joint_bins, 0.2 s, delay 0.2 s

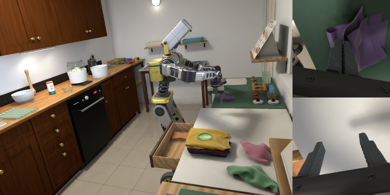R joints 87 55 -100 114 83 -78 -25, 398 -225 897, 1 0 -100, 99 -10 1, 60. L joints 49 40 -62 104 55 -85 115, 455 155 844, 18 -9 -98, 85 -49 20, 2. Torso joints 426. Base. Camera 364 -1817 1501, -28 91 -31, 96 25 -14

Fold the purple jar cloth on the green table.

128 128 128 128 128 128 128 139 121 133 130 137 118 134 143 0 128 128 128 128
